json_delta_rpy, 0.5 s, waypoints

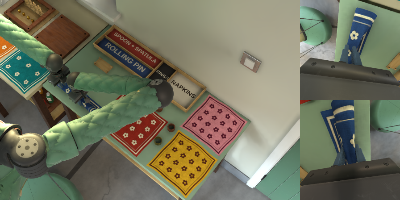R 550 -95 18, 0 0 -100, -97 25 0, 30. L 573 30 64, 0 0 -100, 96 -26 0, 11. Base. Camera -161 -813 1809, 43 19 -88, 42 -91 0

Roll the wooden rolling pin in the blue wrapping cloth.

{"right": {"position": {"x": 0.1, "y": 0.0, "z": 0.1}, "rotation": {"roll": 0.0, "pitch": 0.0, "yaw": 0.5}, "grip": 0.23}, "left": {"position": {"x": -1.5, "y": -0.5, "z": -11.0}}}
